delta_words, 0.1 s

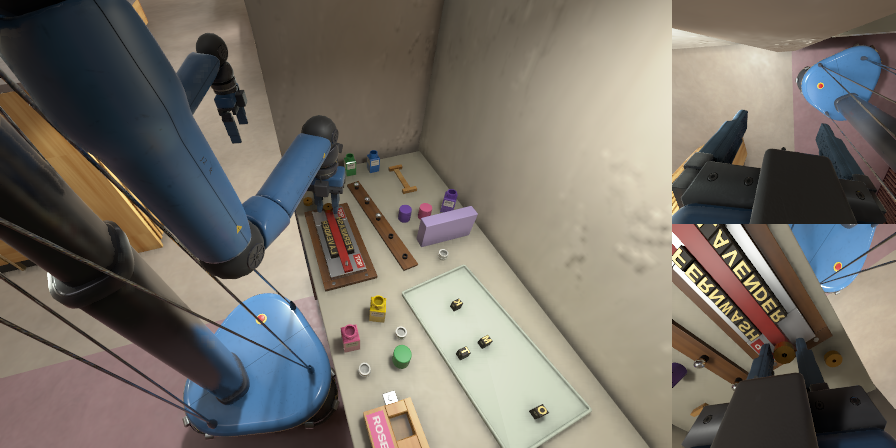R -55 579 573, 0 100 0, -98 0 18, 33. L -325 486 829, 1 100 1, 1 1 -100, 94. Base. Camera 629, -4 75 66, 100 6 0

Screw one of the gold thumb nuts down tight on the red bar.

R right 0 ccw 5 open 8 L right 0 B500500500
